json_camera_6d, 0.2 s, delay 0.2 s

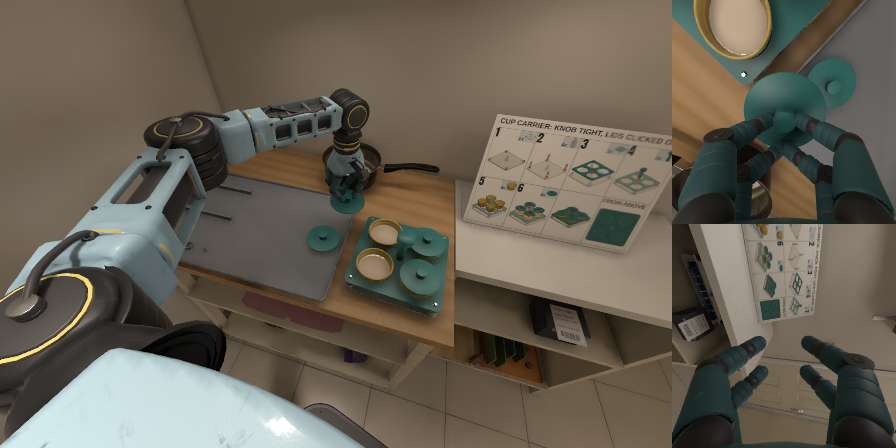R 539 186 338, 44 -52 73, 9 -78 -62, 36, tips 19 -26 131, 19 26 131, -19 26 131, -19 -26 131. L 23 -85 691, 0 66 75, -90 33 -29, 16, tips 19 16 130, 19 -16 130, -19 -5 130, -19 5 130. Base. Head 32 49. Camera 1008, 0 -66 -75
{"right": {"position": [0.539, 0.186, 0.338], "rotation": [-0.894, -0.336, 0.296, 0.090, -0.782, -0.617], "gripper": 0.036, "thumb": [0.019, -0.026, 0.131], "index": [0.019, 0.026, 0.131], "middle": [-0.019, 0.026, 0.131], "ring": [-0.019, -0.026, 0.131]}, "left": {"position": [0.023, -0.085, 0.691], "rotation": [0.443, 0.678, -0.587, -0.897, 0.333, -0.292], "gripper": 0.016, "thumb": [0.019, 0.016, 0.130], "index": [0.019, -0.016, 0.130], "middle": [-0.019, -0.005, 0.130], "ring": [-0.019, 0.005, 0.130]}, "base": [0.000, 0.000, 0.000], "head": [0.550, 0.851]}

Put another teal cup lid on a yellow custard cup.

{"right": {"position": [0.539, 0.186, 0.338], "rotation": [-0.894, -0.336, 0.296, 0.089, -0.781, -0.618], "gripper": 0.036, "thumb": [0.019, -0.026, 0.131], "index": [0.019, 0.026, 0.131], "middle": [-0.019, 0.026, 0.131], "ring": [-0.019, -0.026, 0.131]}, "left": {"position": [0.109, -0.042, 0.659], "rotation": [0.419, 0.681, -0.600, -0.908, 0.313, -0.279], "gripper": 0.001, "thumb": [0.019, -0.007, 0.118], "index": [0.019, 0.020, 0.108], "middle": [-0.019, 0.027, 0.105], "ring": [-0.019, -0.028, 0.105]}, "base": [0.000, 0.000, 0.000], "head": [0.549, 0.851]}
